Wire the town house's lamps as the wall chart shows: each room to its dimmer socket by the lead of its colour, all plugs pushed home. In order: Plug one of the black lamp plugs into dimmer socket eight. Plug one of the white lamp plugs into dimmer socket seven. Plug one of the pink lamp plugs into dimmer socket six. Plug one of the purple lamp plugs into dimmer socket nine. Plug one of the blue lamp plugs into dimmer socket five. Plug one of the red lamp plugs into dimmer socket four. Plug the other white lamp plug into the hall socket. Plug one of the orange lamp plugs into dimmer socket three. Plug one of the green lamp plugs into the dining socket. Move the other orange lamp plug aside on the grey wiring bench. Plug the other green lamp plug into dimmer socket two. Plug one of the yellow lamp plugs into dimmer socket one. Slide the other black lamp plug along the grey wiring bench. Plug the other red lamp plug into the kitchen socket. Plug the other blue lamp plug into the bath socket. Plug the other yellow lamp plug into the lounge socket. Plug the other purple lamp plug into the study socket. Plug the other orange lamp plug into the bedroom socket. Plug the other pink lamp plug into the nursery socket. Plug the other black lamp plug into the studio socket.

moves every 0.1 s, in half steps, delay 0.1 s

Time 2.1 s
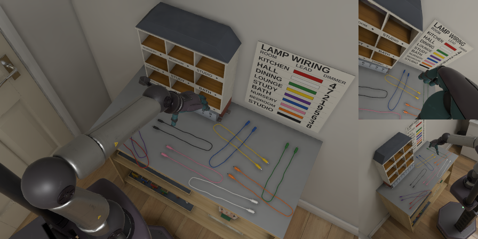C558 R500725397500600500576500565096t515488623i521606624m504606625r487607622l472604602e434646307

R500550497e499554499
R500542497e497554497
R500530497e496544496
Re497528497
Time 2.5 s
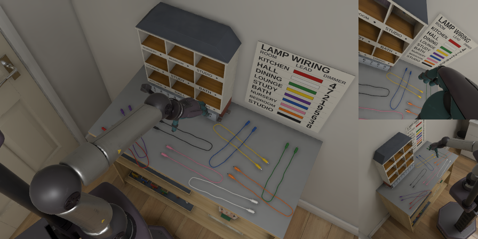C558 R499732397500600500576500565096t515488623i521606624m504606625r487607622l472604602e433652307

hold
hold
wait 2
Ri499500500m500495500r500499500
Ri497500500m500471496r500482501l500495503
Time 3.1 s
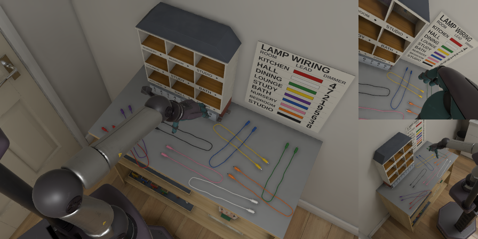C558 R499734397500600500576500565096t515488623i521606624m504606625r487607622l472604602e433656306

Ri495500500m501447477r501452490l503467506
Rm502448460r502438461l507440489
Ri497500500m502470456r502458450l507444460
Rr501484463l502472455
